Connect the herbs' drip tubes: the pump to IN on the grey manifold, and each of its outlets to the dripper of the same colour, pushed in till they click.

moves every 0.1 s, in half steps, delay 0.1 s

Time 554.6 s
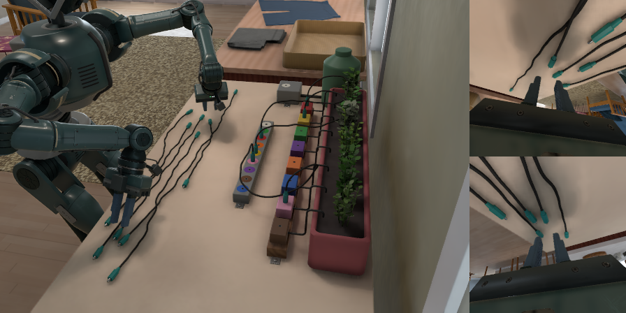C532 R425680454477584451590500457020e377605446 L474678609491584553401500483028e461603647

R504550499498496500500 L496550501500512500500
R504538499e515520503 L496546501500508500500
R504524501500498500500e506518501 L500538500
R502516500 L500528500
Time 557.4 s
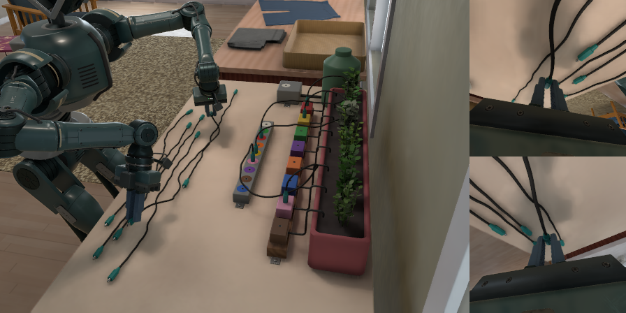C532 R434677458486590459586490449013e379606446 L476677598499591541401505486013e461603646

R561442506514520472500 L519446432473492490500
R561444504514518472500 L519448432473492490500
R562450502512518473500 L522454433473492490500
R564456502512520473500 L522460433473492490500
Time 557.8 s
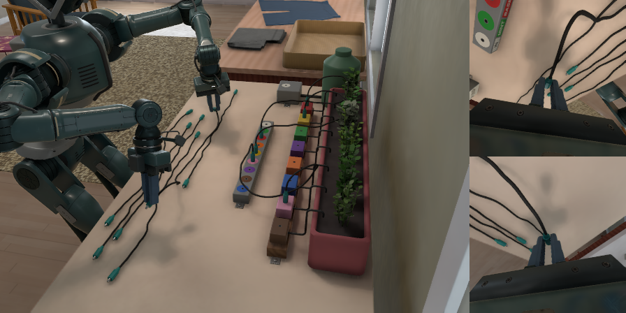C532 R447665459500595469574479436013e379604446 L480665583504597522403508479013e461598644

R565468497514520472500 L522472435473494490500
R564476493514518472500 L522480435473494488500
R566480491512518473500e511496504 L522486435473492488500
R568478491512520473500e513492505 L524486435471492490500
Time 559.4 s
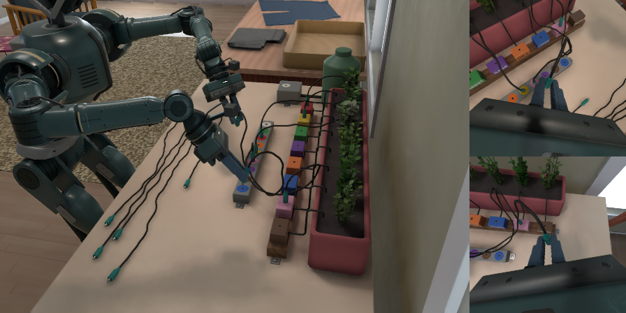C532 R505643451565575487501481402013e395604452 L499648527537578450414507449013e462603628

R553522490511516475500e521512512 L519526448475494491500
R547548491511516477500e523526511 L516550455477494491500
R542568494510516479500e521540512 L514570462479494490500
R536578496508514482500e524542513 L513578466482496492500
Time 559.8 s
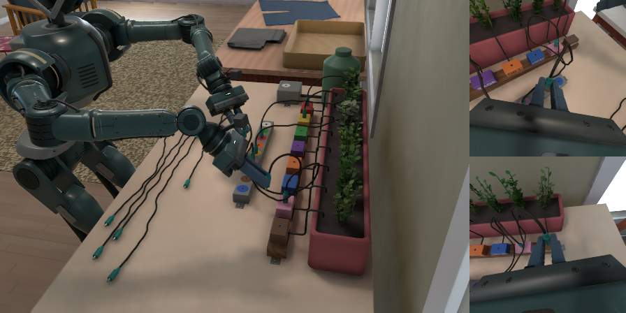C532 R517647449576563484486492401013e400608455 L504653516545565439417503444013e463610623

R528574496507510484500 L508574472486496493500
R520564497506508488500 L506562480488496494500
R510542498 L504542489
R504526499501502498500 L501528498
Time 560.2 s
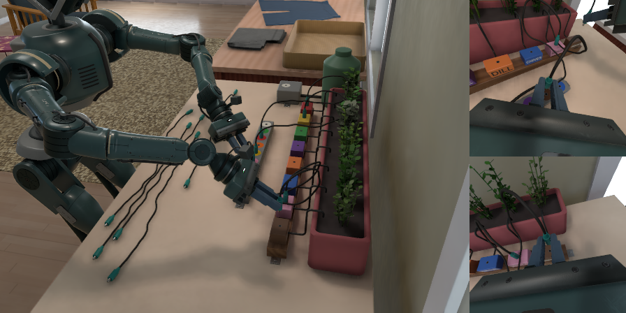C532 R523663448581555481477499403013e405617458 L506668509550555433419501441013e461624618

R500512498 L500512500
L500504500
hold
hold
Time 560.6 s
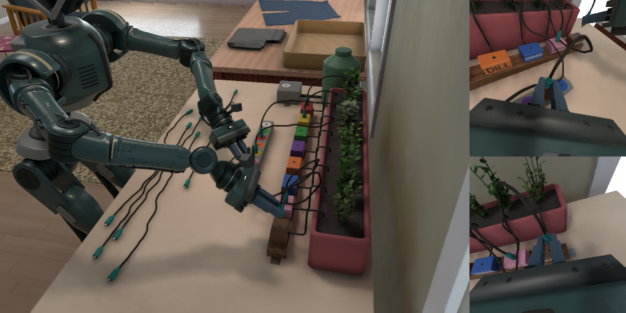C532 R524667448581555480476500403013e406619458 L506672509550555433420500441013e460627618

R499510504 L496508499
R497520507 L493516497498500500500
R498528509499500502500 L491524496
R497528507 L491524498
R499524504 L494522499
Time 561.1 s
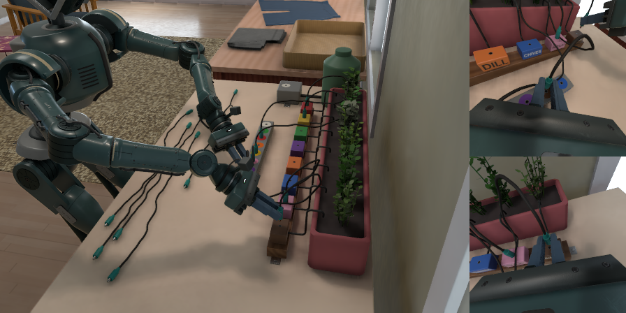C532 R523670449581555480476500403013e406621459 L505675508550554432420500441013e460630617

R500518502 L498518500
R500514502500500502500 L502516500e499498494
R500514500 L500516500502500501500e498496492
R499518496501500504500 L498516499505500503500
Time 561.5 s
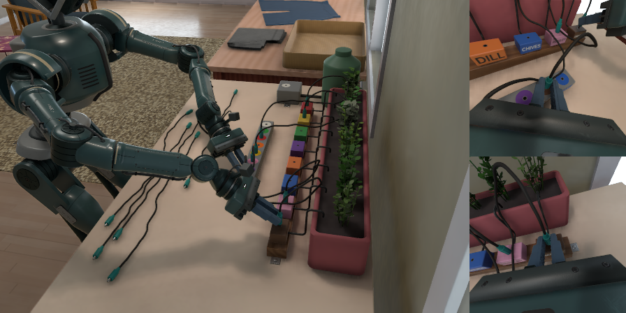C532 R523674450581556480476499403013e407623460 L504679508550554432420500441013e459632617

R499522494501500506500 L497522497
R496526499 L500526502503502503500
R493528506 L502526508503502505500
R495526503501500506500 L501524506
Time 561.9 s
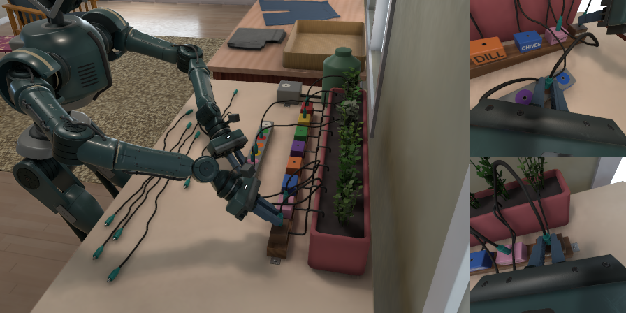C532 R523675450581556480477500403013e408623460 L504680508550555432419500441013e459632616

R496524499 L500524502
hold
hold
R494532499502500508500 L497534503
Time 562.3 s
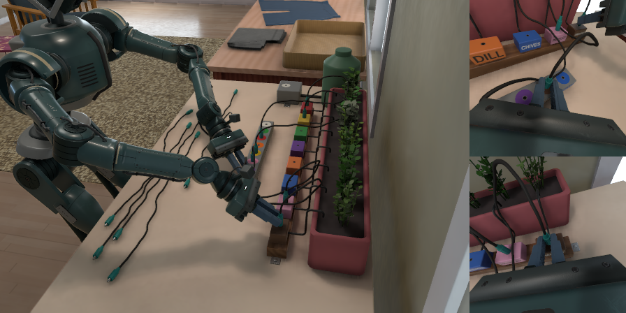C532 R523676450581556481477500403013e408623461 L504680508549555432419500441013e459632616

R492542500502500510500 L497542505507498504500
R492546500 L495542505508498506500
R492544502503502512500 L495546505510500508500
R494546501 L497546505510500508500
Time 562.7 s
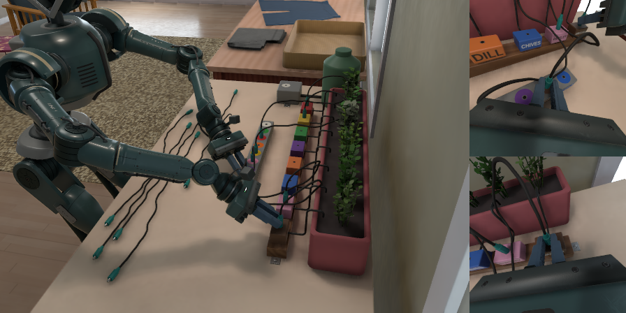C532 R523677450581555481477500403013e408624461 L504681508550554432419500441013e459634616

R497546503 L499546504
R497544503 L499544504
R496538501502500510500 L499538504508500506500
R496524501501500506500 L499524502505500503500
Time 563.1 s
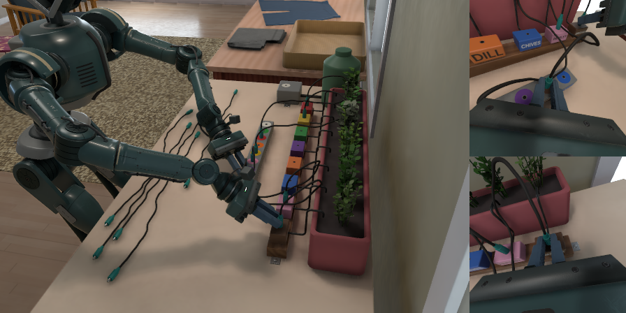C532 R523677450581556480476500403013e408624461 L504681508549555432419500441013e458633615

R498510500500500502500 L498510500502500501500
R498502500500500502500 L498502500500500500500
R498498500500500500500 L498498500
R498496500
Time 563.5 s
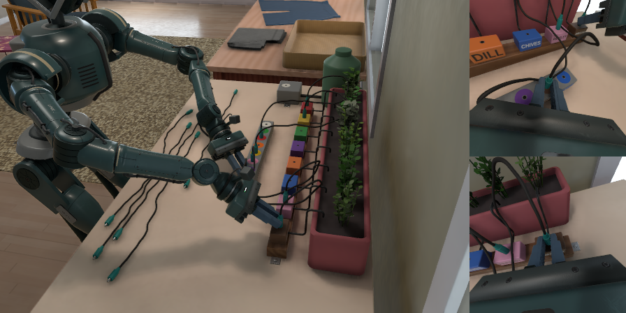C532 R523677450581555480476500403013e407624460 L504681508549554432419500441013e459634617

hold
hold
R498496500500500500510 L499498502500500500510
hold
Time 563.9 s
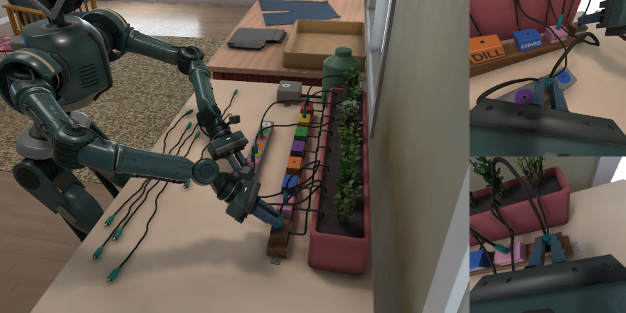C532 R523677450581555480476500403013e407624460 L504681508549554432419500441013e459634617

L500498502
hold
R494496501 L497496505
R482486504 L491488512
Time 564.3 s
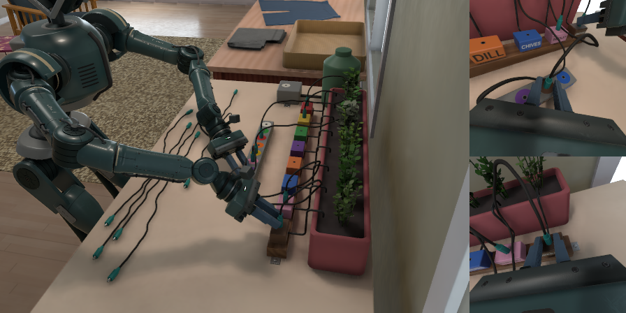C532 R523676450581555480476500403023e407624460 L504681508549554432419500441023e459634617

R469472507499498502500 L483474524e512480532
R455460510497496505500e458468469 L473460535504502501500e515466546
R445452513494492510500 L465452545511504502500e516448550
R442448515490486517500 L462446550519508504500e514432544
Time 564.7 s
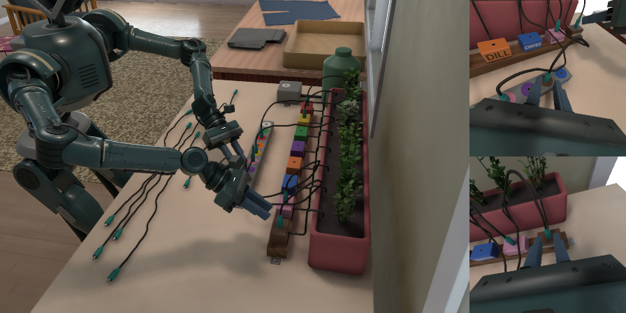C532 R515669452580557481478497402023e400620455 L499674515549556433419501442023e461630623

R440448516487482524500 L459444555526512506500e511420539
R438448516485480526500e479474488 L458440559530514507500e506412536
R439452520486478528500e466464487 L463448564532514507500e500416535
R444462523486476528500e473458492 L472462572532514507500
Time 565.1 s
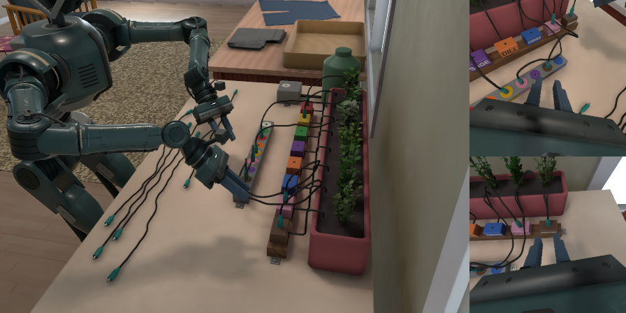C532 R502657455572568484493485401023e391612450 L491661527541570441414509450023e463613633

R452476532484476528505 L482478584530512507505
R460498540484476528500 L495496595528512508500
R469510544484478528500 L503508604528512508500
R472514546484478526500 L506512605528512506500
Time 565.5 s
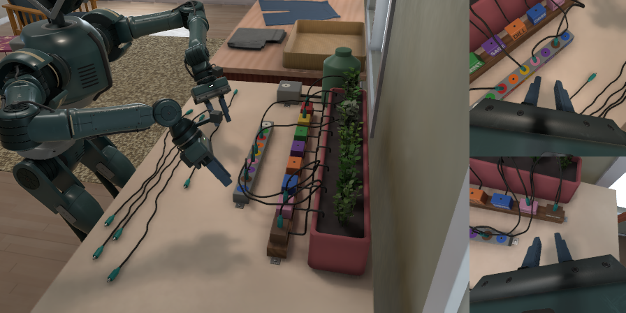C532 R493653463559580487514474404028e388605449 L488658546533583455409514461028e462602643

R470516548484478526500 L508512607528512506500
R470518548484478526500 L508510607526512506500
R472518548484478528500 L506510607526512506500e478488556
R472518548486478528500 L507510609528512506500e478486548
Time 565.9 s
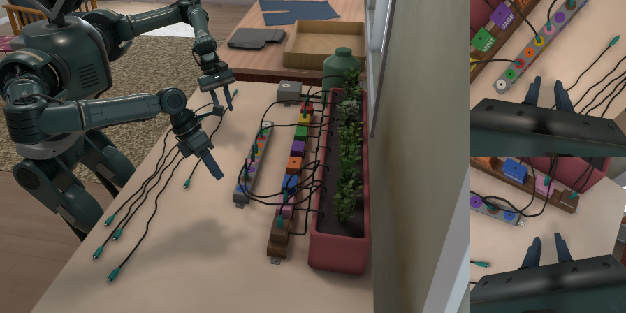C532 R486657473545588485535467412028e392602451 L490660569526592470406518472028e458600657

R472516546485480526500 L508510607528510506500
R470516546484480526500 L508510607526510506500
R470516546484478526500 L506510607526512506500
R472516546484478528500 L508508607528512506500
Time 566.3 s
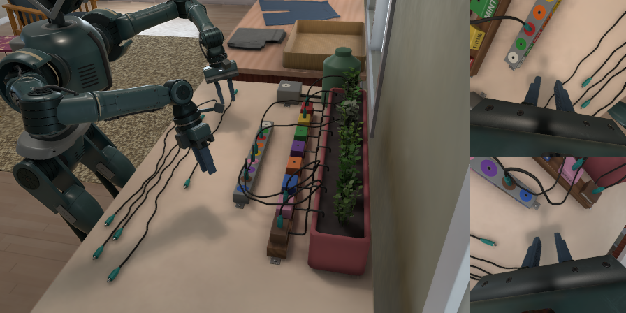C532 R480660483529594480555467424028e399600455 L491662593520597487403518484028e453599668

R471514544484478526500 L508506605528510506500
R471514544484478526500 L508508607528510506500e475494534
R472514546484478526500 L509508609528512504500e473494535
R473514545485480526500 L508506607526512504500
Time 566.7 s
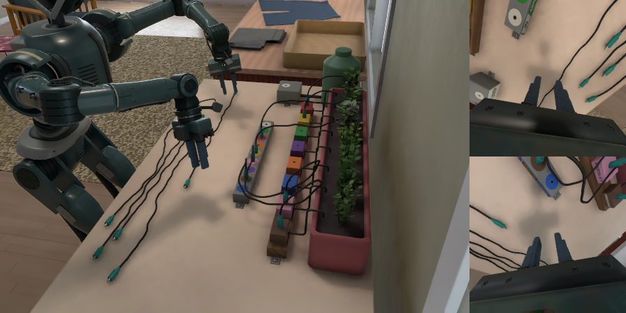C532 R473664493514595472574471439028e407598461 L493664616516599506401516496028e447599677

R471514544486480528500 L508508605526510506500
R471512544484478528500e541490544 L508508607526510506500
R473516543484478526500 L510506606528512504500
R475522541484480526500 L508508605528512504500
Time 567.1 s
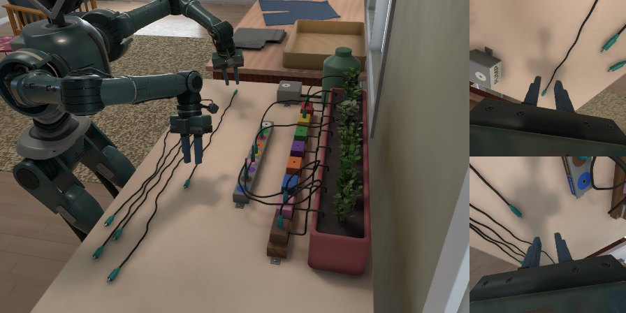C532 R467666503500593462587481455028e416597470 L495665640513596523401512507028e442599684

R476534536484480526500 L509514601526510506500
R477544534485480526500 L507522595526510506500
R482544529487482522500 L507532585526510504500
R487536522490486517500 L505538577523510503500
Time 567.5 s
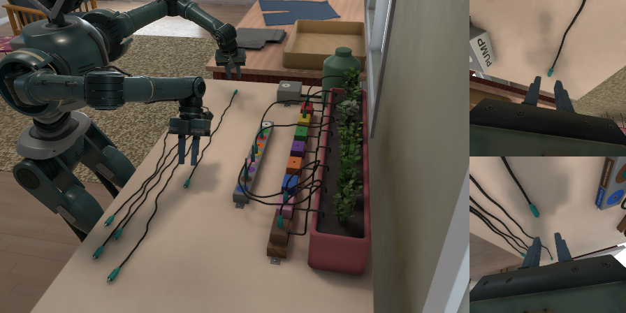C532 R462674511490586451595495471028e425599480 L497669661512591541402505517028e437602689

R493522514494492512500 L507536564521508503500
R497508505499496504500 L504530546515506503500
R500502500 L502518528511506502500
hold
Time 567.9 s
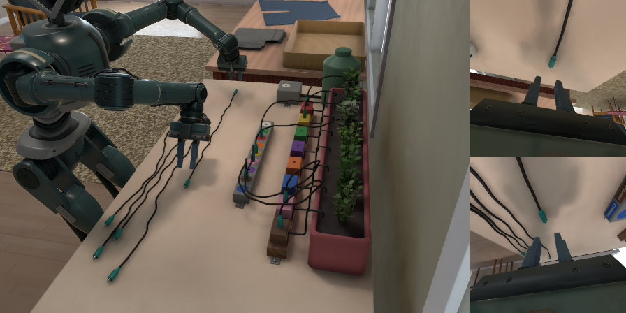C532 R460678514487584447597500477028e428603486 L498676674513585552403500523028e436605691

hold
L500500500
hold
R499508502 L500508500
R499522502500496500500 L500522498
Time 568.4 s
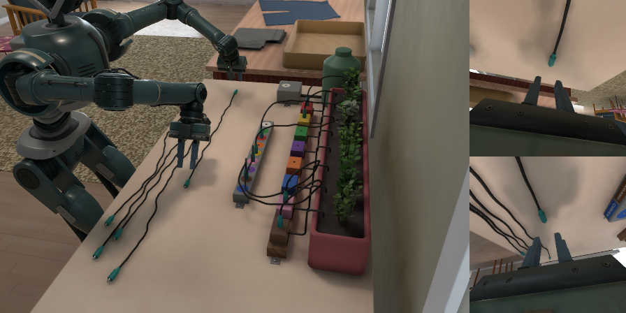C532 R460678514487584447597500476028e428603485 L498677675513584553403500524028e436605691

R499538502500494500500 L500536498500498500500
R497546503500492500500 L498546499
R499548502500494500500 L498548500
R500540502500496500500 L498540500
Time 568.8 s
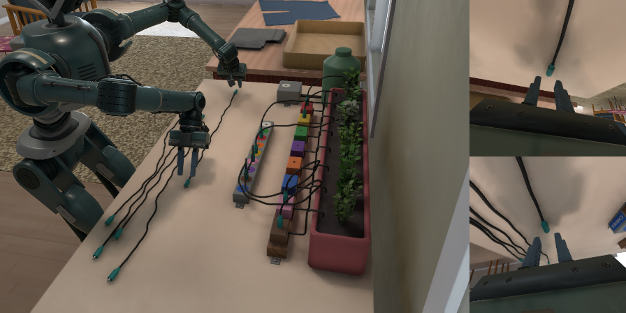C532 R460687514489584446598500481028e429606486 L498685675512584553403500523028e438607689

R500532502 L500532500
R500524500 L500524500500500498500
R500516500 L500516500
hold
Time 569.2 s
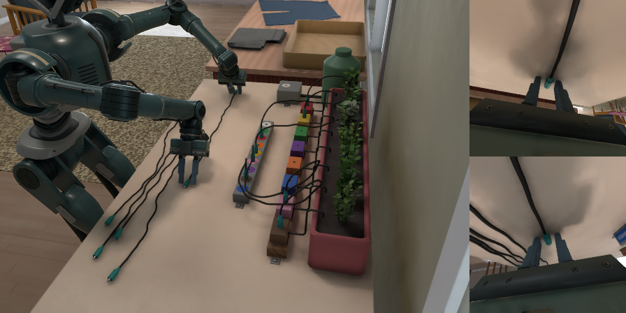C532 R460693514490584446598500482028e430611488 L498691675513584553403501523027e439610688

R500506500500500500500
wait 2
R500504500 L500504500
R500500500500500500472 L500500500498500500472
hold
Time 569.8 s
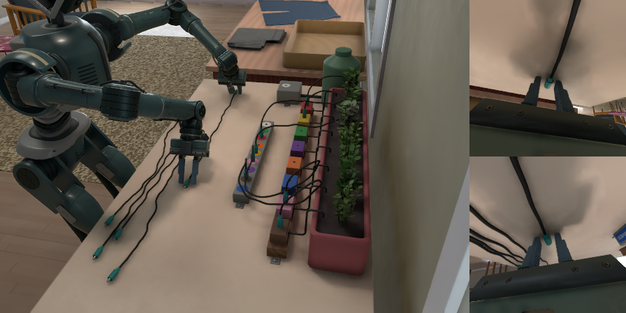C532 R460693514490583446598500482028e430611488 L498691675513584553403501523028e440610688

hold
hold
hold
hold
R500498500 L500498500
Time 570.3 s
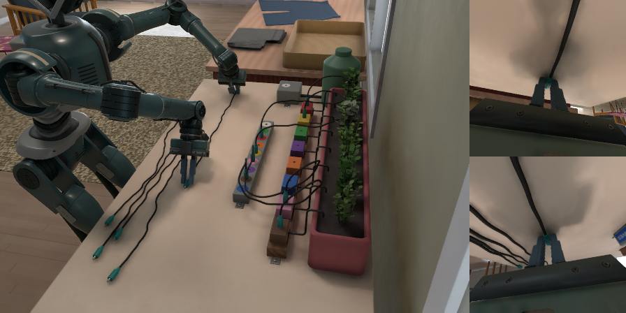C532 R460693514490583446598500482013e430611488 L498691675513584553403501523012e439610688

R501486506501500498500 L499486496498498500500
R503470512505502495500 L497472488496496499500
R506454517509506494500 L501456471489494496500
R511442520514508491500 L506444454484490493500
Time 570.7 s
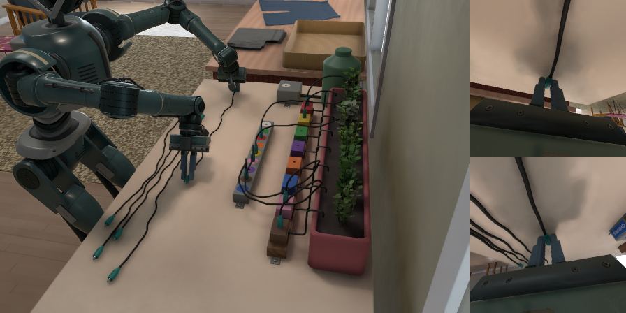C532 R460689516491585448598498481013e430609487 L497687673513585551402502521012e438609689

R519438518519512485500 L516440435477486491500
R526438515520514481500 L523442421475484489500
R528438514522514481500 L529442411473482488500
R530440516524514480500e478468474 L528442409471482488500
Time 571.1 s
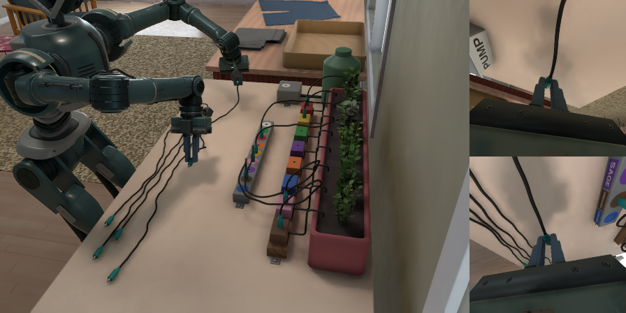C532 R465675520498592461595490471013e426602482 L501674658514592537401512509012e439606688

R532440513526516480500 L528442407469482489500
R532442513524516480500 L530446409469482489500
R531452509524516480500 L534452406471482488500e523480468
R532464505524514478500 L536460406470482486500e525482466
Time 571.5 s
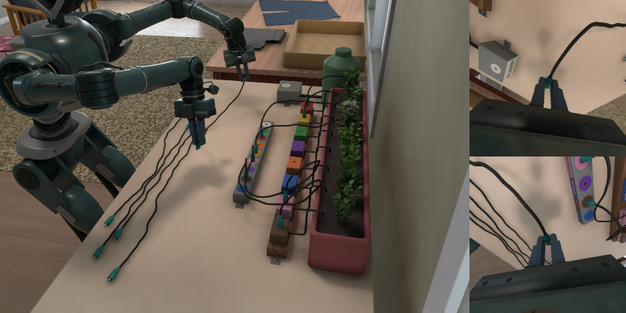C532 R472662523509597478589483457013e422596477 L507662638519597517402520492012e444602683

R535476500526514478500 L538468405470482486500
R537484500526516478500 L540474407469482489500
R534488498524516480500 L540476407469482489500
R534488498524516480500 L540476407470480486500
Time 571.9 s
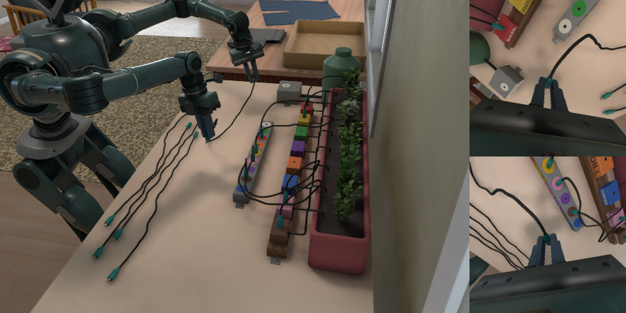C532 R480657523523597495580478443013e417597471 L516655617526597498407525473012e450600674

R536486498526516478500 L540476407470480486500
R536486496526516478500 L542474406468482487500
R536486496524514480500 L542474406468482487500
R536484496524514480500 L542474406470482486500
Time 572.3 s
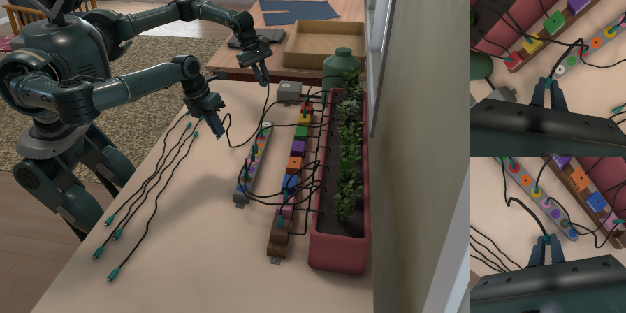C532 R487654522538592509568479430013e413600465 L525649596536591481415524454012e455601665

R536484496526516478500 L540474409470482486500e519500450
R536484496526516478500 L542474406470482486500e515498449
R536482496524516478500 L542472408470482486500
R536484496524516480500 L540474409468482487500
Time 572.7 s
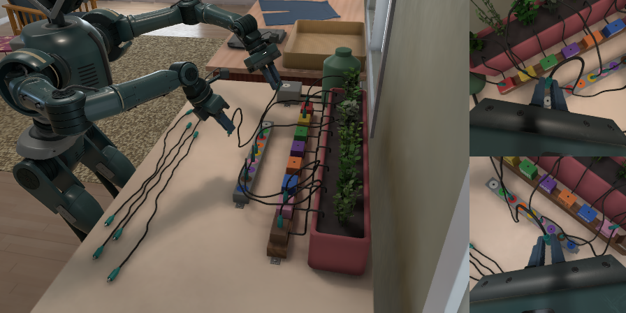C532 R495650521553582520556483419012e409604461 L533644575548581467424520438012e459601654

R536490496524514480500 L539480413468482487500
R534502494524514480500 L538492417473482488500
R530524495522514481500 L532518427475484487500
R526550498519514483500 L527546438477486489500
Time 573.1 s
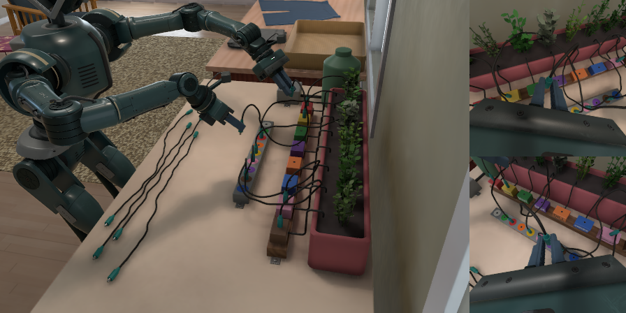C532 R503649520567569527545491411012e407609459 L542641557560568458435511425012e462603641

R522568499517512484500 L523568449479486490500
R518576500515510486500 L520578454482488492500
R514574499512508489500e499550504 L514576464484492493500
R510564500508506492500e499544506 L511566475488494494500
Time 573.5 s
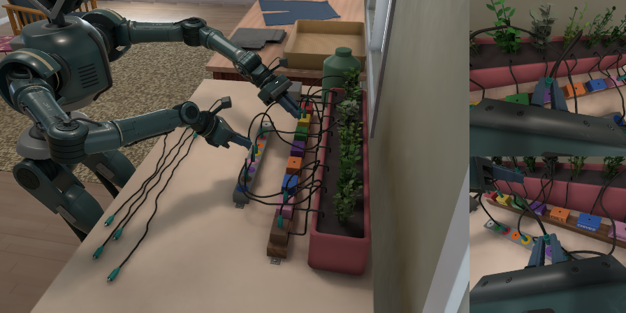C532 R507664519576558529536498407012e406620459 L547655545568558454443502418012e463613631

R506546501505502495500 L507546486493496497500
R502528500 L503528493498498499500
R500514500 L500512500
R500504500500502500500
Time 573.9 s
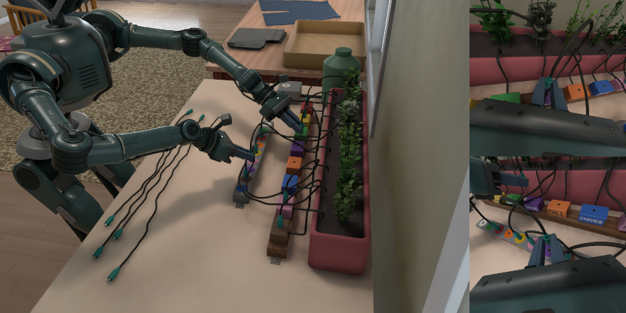C532 R508673519579554529535500406012e406628460 L548664543570554454445500417012e463621626

R500500500
L500500500
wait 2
R500506502 L498508499
R499514504499500502500 L495514495500500498500
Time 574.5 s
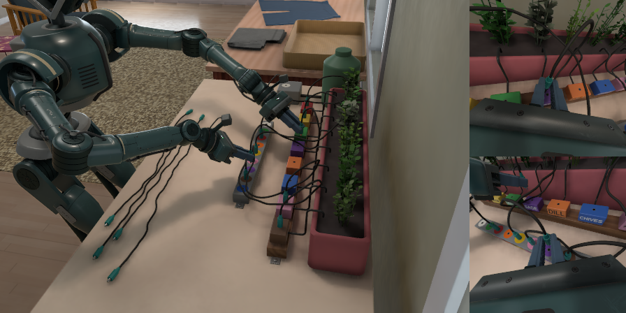C532 R508673520579554529534500406012e406628460 L548664543570554454445500417012e463621626

R497520507 L492522494
R497524507500498502500 L492524494500500498500
R497522507500498502500 L493524496
R497520505 L495520497
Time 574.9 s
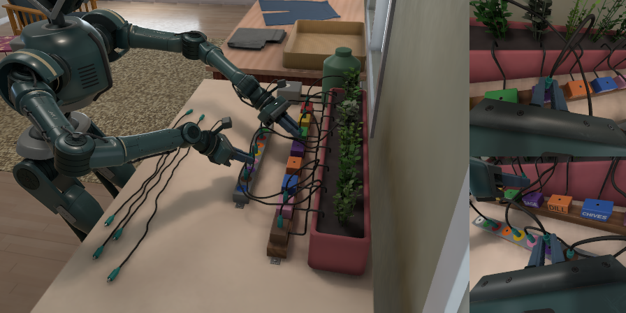C532 R508677521578556529535500406012e406630461 L546669542571553453445500417012e462624626

R499516502 L498516499
R500512500 L500514500e499502496
R500512500500500502500 L500512500e499498496
R500514500499500504500 L500512498500500502500
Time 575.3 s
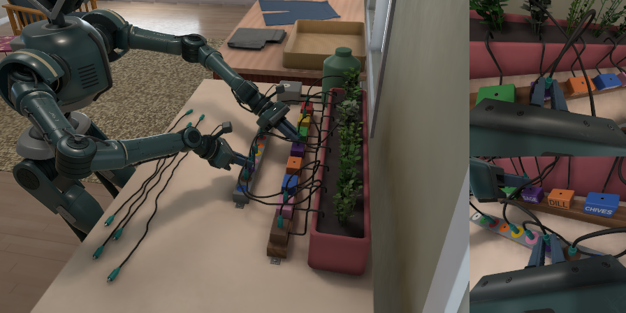C532 R507680521578556529535500406012e406632462 L546672541571553453445500416012e462626625

R501520498 L499518496503500503500
R503526495497500507500 L499522494
R498530499 L499526502503502505500
R494534501 L500528508
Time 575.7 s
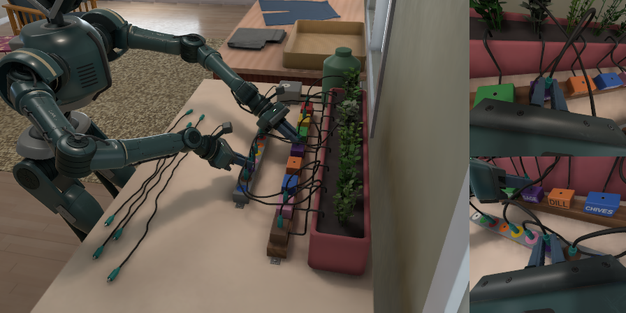C532 R507681521577557529536500407012e407632462 L546673541571553454445501416012e462626623

L499526506
R500518500 L499524502
hold
hold
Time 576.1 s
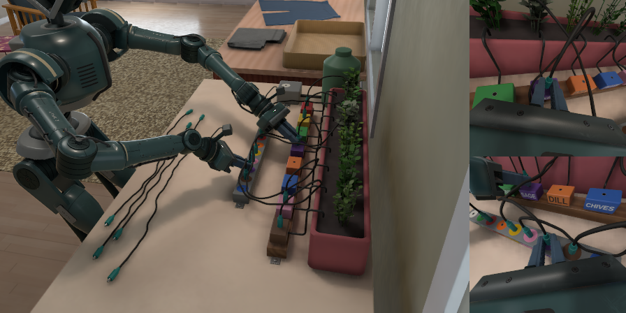C532 R507683521577557529535499406012e407633462 L546674541570553453444500417012e462626624

R500520500 L498526500
R500522500 L496534501
R500526498 L497542503504498507500
R500530498499500506500 L497548503506498509500
R498532499 L497544503506500509500
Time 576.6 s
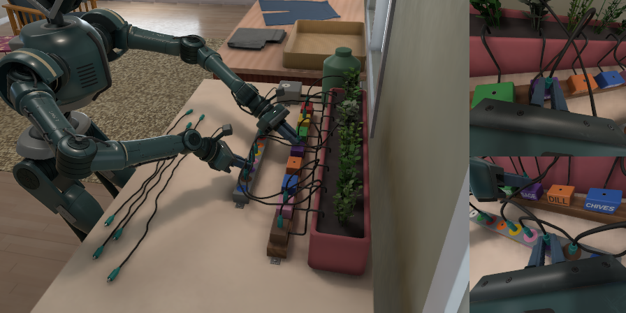C532 R507683521577557529535499406012e407633462 L546675541570553453445500417013e461627623

R500532500498502509500 L499546502
hold
R500532500498500509500 L500544502
R500528500 L500538502506500507500
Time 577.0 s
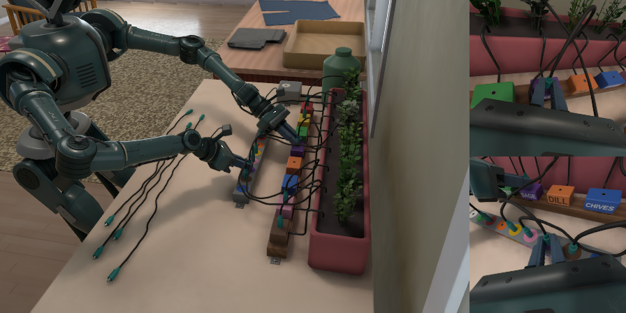C532 R507683521577557528535499406012e407633463 L546675541570554453445500417012e461627623

R500520500499500504500 L500524502503500503500
R500510500500500502500 L500510500502500500500
R502506500500500502500 L500502500501500498500
R502502500 L500498500
